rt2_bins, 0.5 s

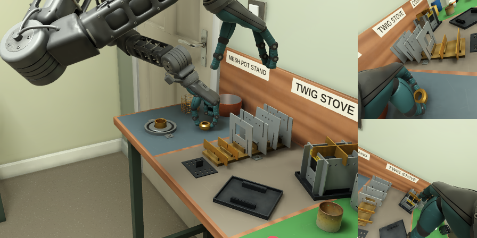R 301 -465 325, 0 0 -100, 100 0 0, 96, tips 15 -12 123, 21 106 124, 4 106 125, -13 107 122. L 329 -131 23, 0 1 -100, -87 50 1, 20, tips 15 -21 124, 16 -69 125, 6 -43 68, -10 -40 60. Base. Camera -13 -1239 571, 20 89 -42, 98 -22 0

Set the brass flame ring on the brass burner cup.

0 128 128 128 128 128 128 0 128 128 128 128 128 128 128 128 128 128 128 128 83 140 154 129 129 104 242 128 128 128 128 128 128 128 127 124 128 127 125 128 128 128
